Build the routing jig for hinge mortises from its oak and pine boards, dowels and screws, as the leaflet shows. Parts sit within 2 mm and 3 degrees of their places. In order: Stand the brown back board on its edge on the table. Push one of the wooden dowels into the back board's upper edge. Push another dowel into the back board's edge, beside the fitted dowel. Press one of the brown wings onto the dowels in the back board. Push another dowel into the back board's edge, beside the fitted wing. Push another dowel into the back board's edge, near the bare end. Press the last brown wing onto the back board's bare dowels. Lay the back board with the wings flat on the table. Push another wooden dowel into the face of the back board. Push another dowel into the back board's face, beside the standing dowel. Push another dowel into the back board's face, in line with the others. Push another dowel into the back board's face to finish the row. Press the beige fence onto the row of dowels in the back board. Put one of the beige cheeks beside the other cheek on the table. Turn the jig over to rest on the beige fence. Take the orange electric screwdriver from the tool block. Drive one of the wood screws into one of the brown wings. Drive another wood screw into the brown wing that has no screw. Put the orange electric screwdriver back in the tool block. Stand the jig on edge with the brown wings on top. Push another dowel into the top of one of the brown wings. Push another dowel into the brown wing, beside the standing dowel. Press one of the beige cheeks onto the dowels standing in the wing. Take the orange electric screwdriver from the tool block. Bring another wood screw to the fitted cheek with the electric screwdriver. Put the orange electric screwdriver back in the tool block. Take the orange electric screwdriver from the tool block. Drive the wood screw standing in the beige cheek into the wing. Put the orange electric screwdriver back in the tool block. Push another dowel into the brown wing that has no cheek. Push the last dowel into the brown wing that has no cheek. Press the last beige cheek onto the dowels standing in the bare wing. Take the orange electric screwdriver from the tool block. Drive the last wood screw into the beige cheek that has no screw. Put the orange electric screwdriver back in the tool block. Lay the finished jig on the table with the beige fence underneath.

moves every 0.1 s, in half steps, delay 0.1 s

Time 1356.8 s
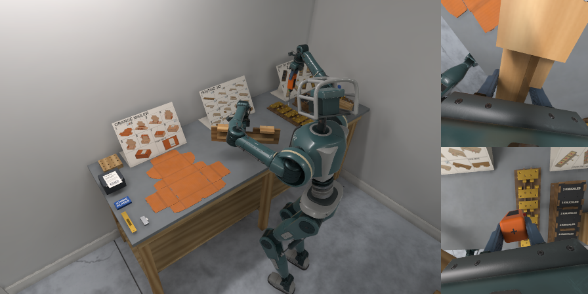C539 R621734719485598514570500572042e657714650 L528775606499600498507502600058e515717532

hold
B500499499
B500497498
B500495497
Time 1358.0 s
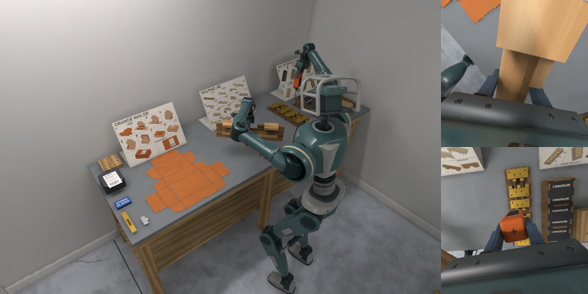C539 R633733724486598515572500569042e666714654 L536775615499600498511502599058e520717542

B501490493
B500491494
B500492494
B501493495
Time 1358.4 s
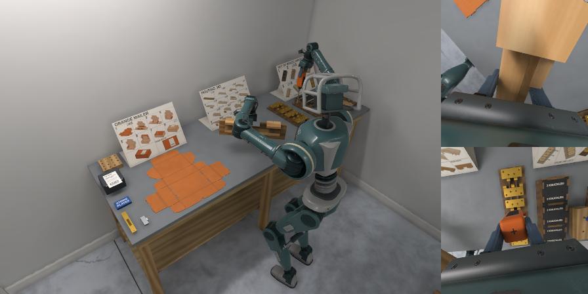C539 R639734727486598515574500567042e671714657 L540775620499600498513502599058e523717547

B501495496
B500496497
hold
hold
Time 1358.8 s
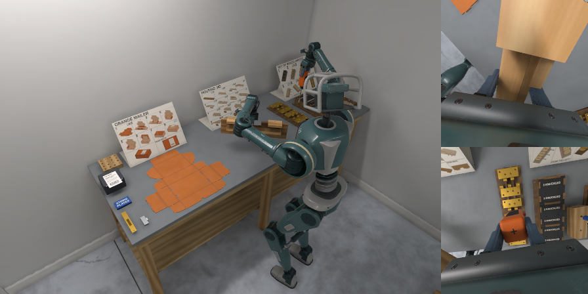C539 R643733729486598515575500567042e674714658 L542775623499600498514502599058e524717551

B500499499
B501497498
B501495497
B500494496
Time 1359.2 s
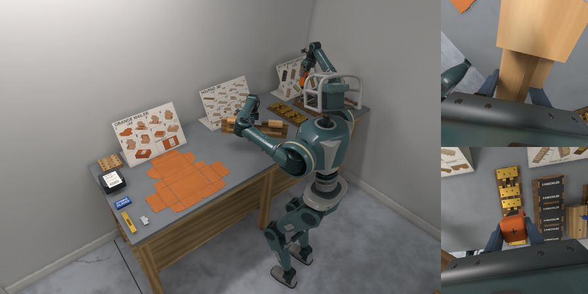C539 R644733729486598516575500566042e675714658 L543775624499600499515502599058e525717552

B500492494
B500491493
B501491493
B501490493
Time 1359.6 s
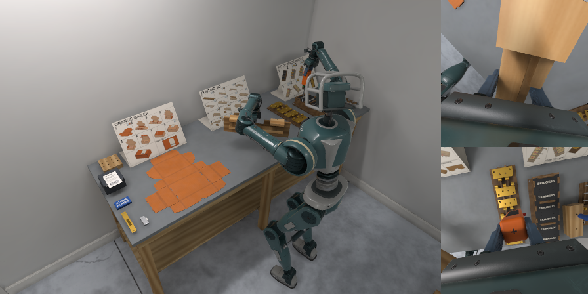C539 R650733732486598516576500565042e679714660 L547775628499600499516502599058e527717556

B501490493
B500489493
B500490492
B501490493
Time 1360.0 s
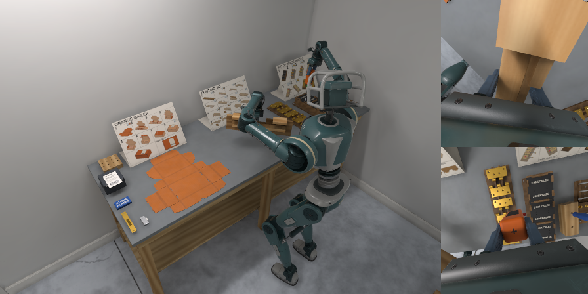C539 R656733735487598516577500563042e684714662 L552775633499600499518502598058e530717561

B501491494
B501492494
B500494495
B500495496
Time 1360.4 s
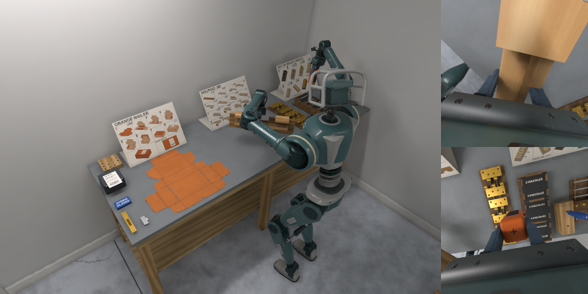C539 R663734737487598516579500562042e689714664 L556775638499600498520502598058e533717566

B500496498
hold
B500499499
B500499498
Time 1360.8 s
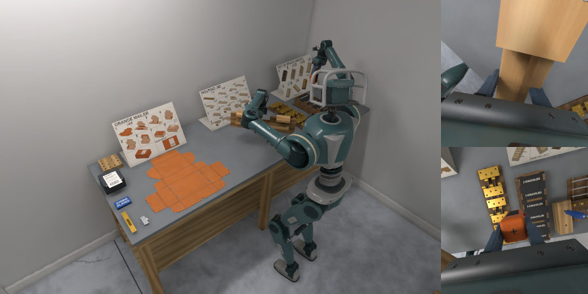C539 R665734738487598516579500562042e691714665 L557775639499600499521502598058e534717568

B500497497
B500495497
B501493496
B501492495
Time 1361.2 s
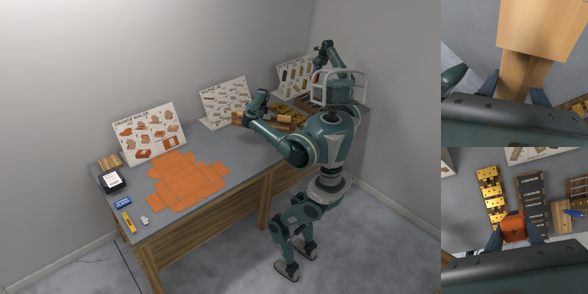C539 R667733739487598517579500561042e693714665 L559775641499600499522502598058e535717570

B501491493
B500491493
B500490493
B500490493
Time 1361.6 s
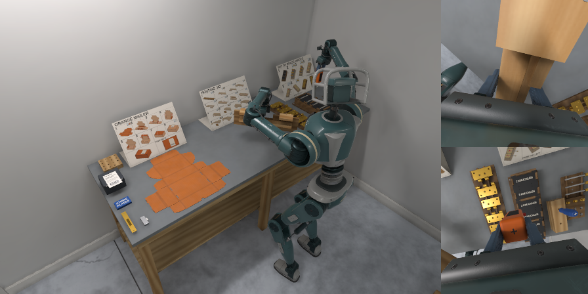C539 R673733741488598517581500559042e697714667 L563775645499600499524502597058e538717574

B501490492
B501490492
B501490493
B500491494
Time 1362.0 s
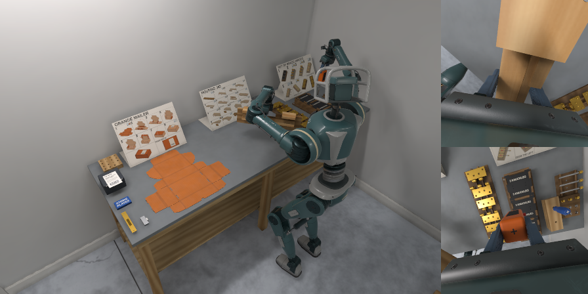C539 R680733743488598517582500558042e703714669 L568775649499600499525502597058e542717579

B500492495
B500494495
B501495496
B501497498
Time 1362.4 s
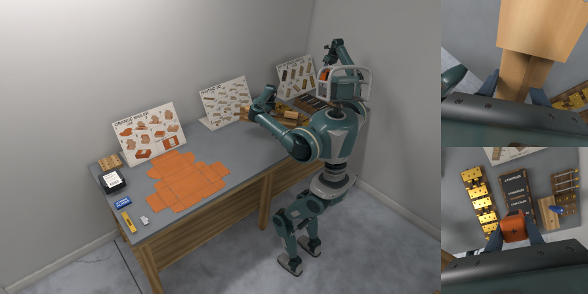C539 R686733745488598517583500556042e707714670 L572775653499600499527502596058e545717583

hold
B500498499
B500496497
B500493494
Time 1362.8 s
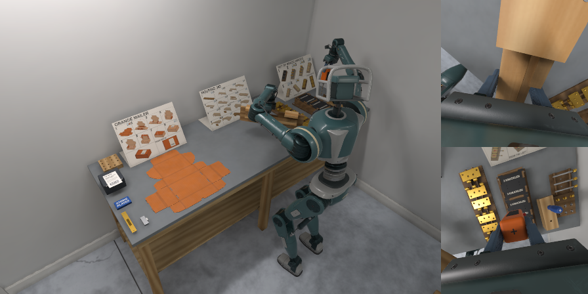C539 R687733745488598517583500556042e709714671 L573775654499600499528502596058e546717585

B500490492
B501486490
B501485490
B501484489
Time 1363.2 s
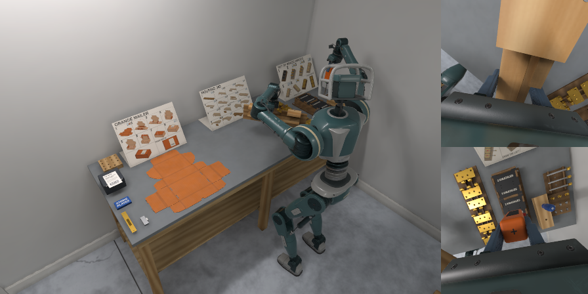C539 R695733747489598518584500554042e714714672 L579775659499600499530502595058e549717590

B501484489
B501485489
B501487490
B500489492
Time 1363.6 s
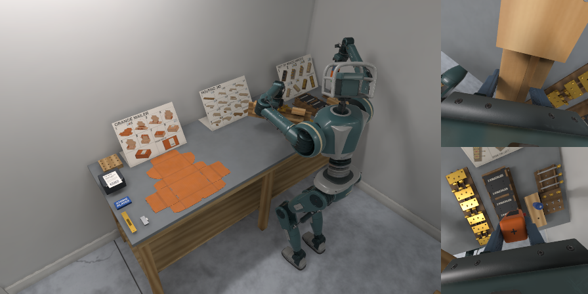C539 R707734750489598518586500551042e723714674 L588775666499600499533502594058e555717597

B500492494
B500496497
hold
hold
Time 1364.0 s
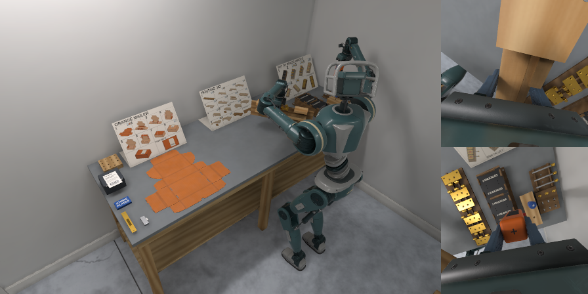C539 R712734751489598518587500550042e728714675 L591775668499600499534502594058e559717601

hold
hold
hold
L500500498500500500500
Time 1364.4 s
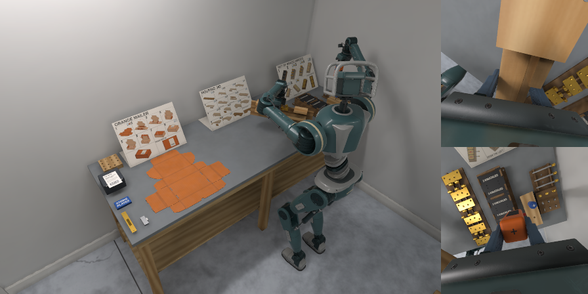C539 R711733751489598518587500550042e727714675 L591775668499600499534502594058e559717601

hold
L492510496500496500500
L480526493502490498500
L465550490502486496500
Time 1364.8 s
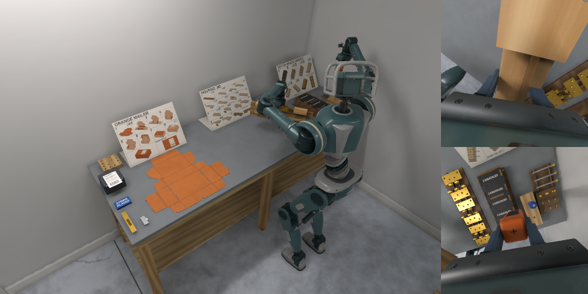C539 R711733751489598518587500550042e727714675 L590778668498600499532502595058e559717601

L457564486502482496500
L455574487502478498500
L459576488502478498500
L469574490500482496500
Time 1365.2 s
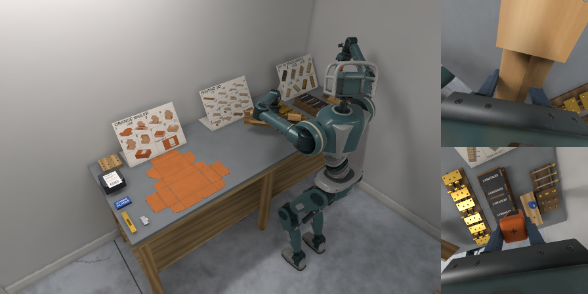C539 R711733751489598518587500550042e727714675 L581793665499600500518500598058e553724597

L482570493500484496500
L494558498502488498500
L500546500
L500524500
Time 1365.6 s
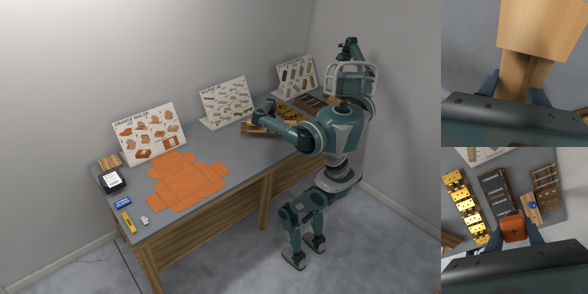C539 R711733751490598518587500550042e727714675 L578808664501600500508500600058e551733596

hold
hold
hold
hold
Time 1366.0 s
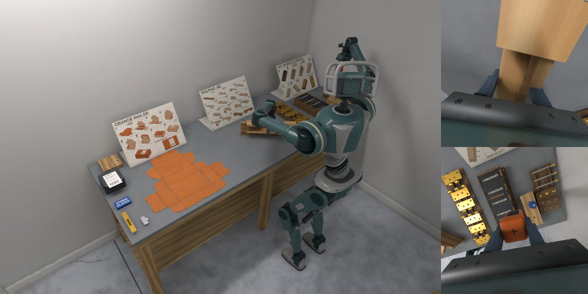C539 R711733751489598518587500550042e727714675 L578808664501600501508499600058e551734596

R479494483500490498500
R456492464498480496500
R437490447498470496500
R426490440498464496500
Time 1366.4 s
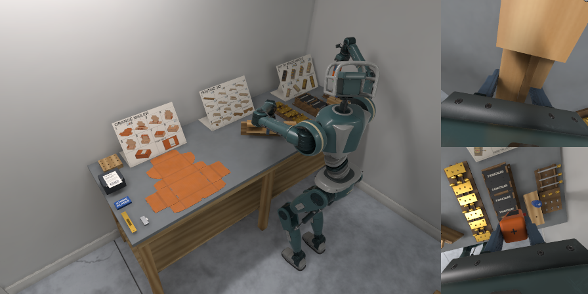C539 R706732746490598517582499558042e729716675 L578808664501600501508499600058e551734596

R418488435496460496500
R416486431496458496500
R416488431496458496500
R416488431496458498500e492490502
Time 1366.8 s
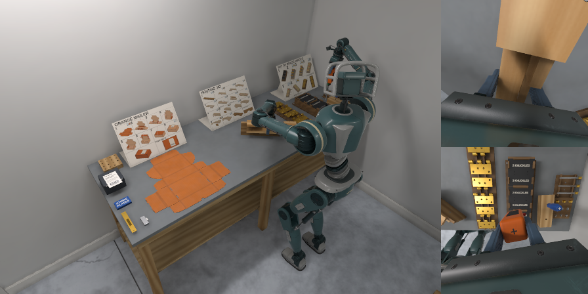C539 R689730732489599512561498579042e731718674 L578808664501600501508499600058e551734596

R414488431496458498500e488482503
R414486431498458498500e482480505
R414486431498458498500e478472505
R414486431498458500500e478464503
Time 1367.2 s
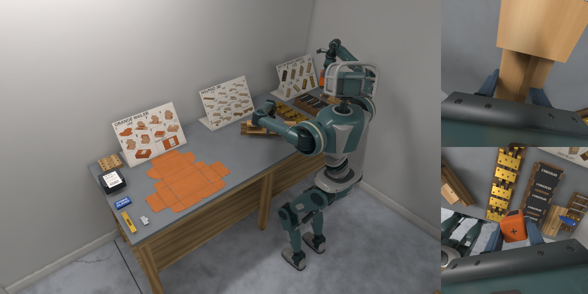C539 R674728719488599507539498592042e729715675 L578808664501600501508499600058e551734596

R414486429498458500500e474458501
R416486431498458500500e470452500
R416486431498458500500e466446496
R416486431498460502500e462442494
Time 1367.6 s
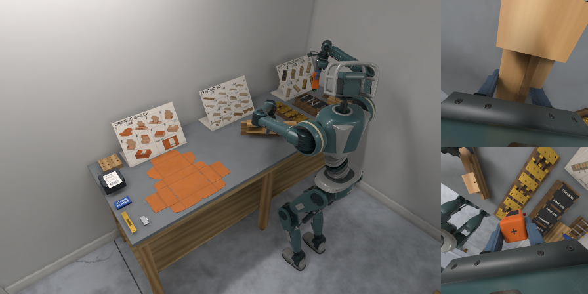C539 R654726702487599501505500600042e723707675 L578809664501600501508499600058e551734596

R414486431498458502500e458444492
R414486433498458502500e448454497
R416486431498458502500e440468501
R416488431498460504500e436478504
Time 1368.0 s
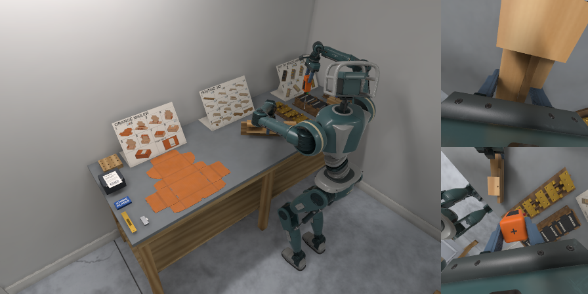C539 R637723687486599496475501597042e714696674 L578809664501600501508499600058e551734596

R416488433498460504500e434482502
R420492434498460504500e432486502
R431512444498462504500e444496503
R445534457498468504500
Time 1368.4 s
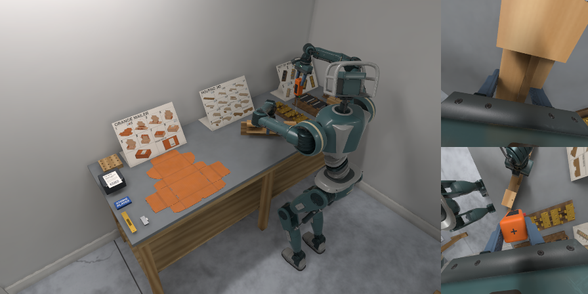C539 R620722673486599491448501585042e700692675 L578809664501600501508499600058e551734596

R471546476498478504500
R489542491498486504500
R500524500500492502500
R500508502
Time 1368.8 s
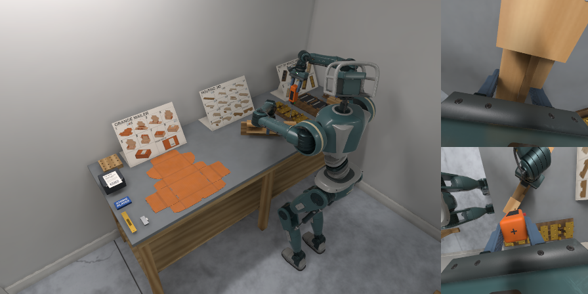C539 R614730668485598487436500577042e695695676 L578809664501600501508499600058e551734596

hold
hold
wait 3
R498498502
hold
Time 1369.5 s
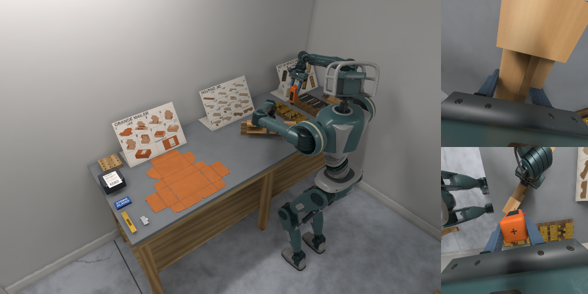C539 R614731668485598488435500576042e695696677 L578809664501600501508499600058e551734596

hold
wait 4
R499508490
R501516480
R501516482
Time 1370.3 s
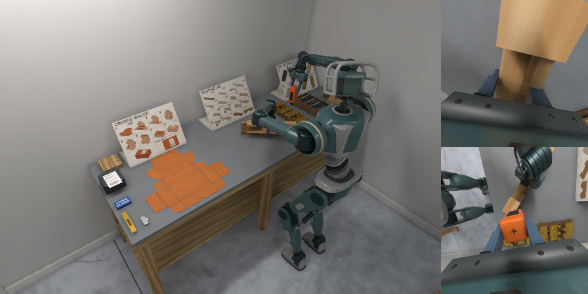C539 R614732667485598488435500576042e695696677 L578809664501600501508499600058e551734596

R500512494
R500508500
R500506502
hold
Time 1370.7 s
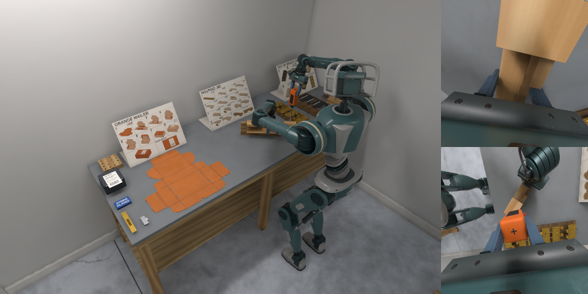C539 R614735665485598488435500576042e696697677 L578809664501600501508499600058e551734596

hold
hold
hold
hold
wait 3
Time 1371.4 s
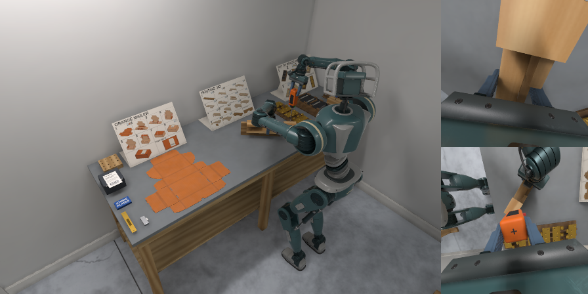C539 R614735665485598488435500576042e696697677 L578809664501600501508499600058e551734596

hold
hold
hold
hold
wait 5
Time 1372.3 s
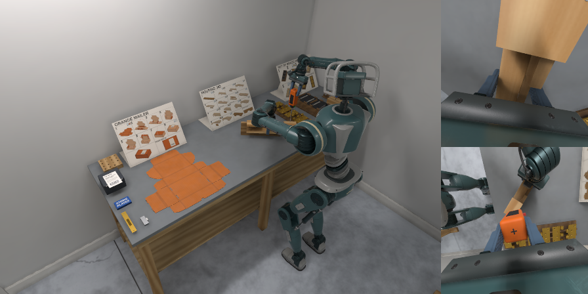C539 R614735665485598488435500576042e696697677 L578809664501600501508499600058e551734596

hold
hold
hold
hold
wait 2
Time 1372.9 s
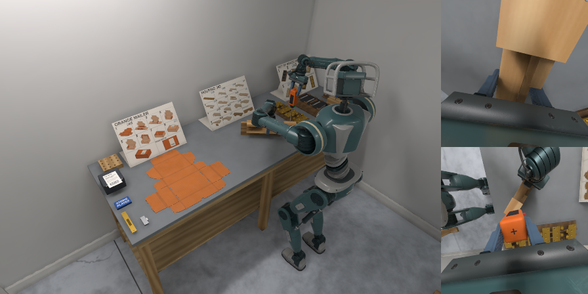C539 R614735665485598488435500576042e696697677 L578809664501600501508499600058e551734596

hold
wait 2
R498502500
R498504500
R500506500
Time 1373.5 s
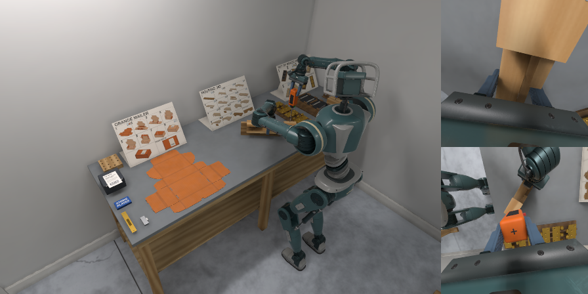C539 R614735665485598488435500576042e696697677 L578809664501600501508499600058e551734596

R500508502
R500508502
R500508500
R500506500
